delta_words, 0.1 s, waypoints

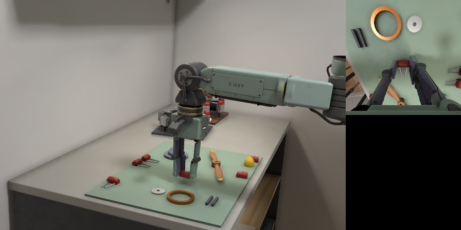R 55 396 1028, 0 100 0, -85 0 53, 29. Base. Camera 442, 1 24 97, 100 -5 0

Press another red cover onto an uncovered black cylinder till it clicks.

R left 7 up 12 away 47 ccw 1 close 12 B500500500
